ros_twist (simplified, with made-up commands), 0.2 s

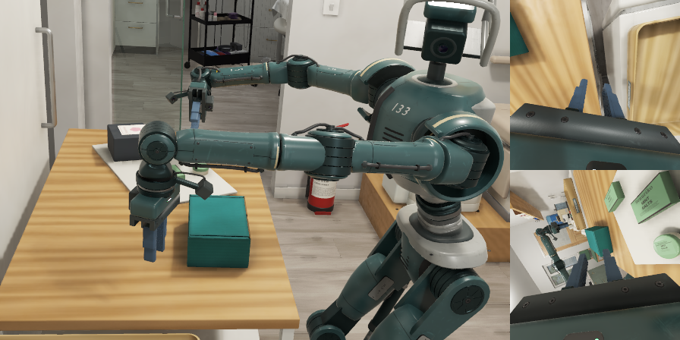R 543 -348 1022, 14 93 -34, -5 -34 -94, 28. L 648 324 1026, 1 -2 -100, 41 91 -1, 28. Base. Camera 651 1332 1639, -16 -90 -40, -99 14 8

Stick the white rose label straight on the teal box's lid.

right_twist: {linear: {x: 0.000, y: 0.000, z: 0.000}, angular: {x: 0.00, y: 0.00, z: 0.00}}
right_gripper: {position: 0.028}
left_twist: {linear: {x: 0.000, y: 0.000, z: 0.000}, angular: {x: 0.00, y: 0.00, z: 0.00}}
left_gripper: {position: 0.028}
cmd_vel: {linear: {x: -0.009, y: -0.108}, angular: {z: 0.09}}
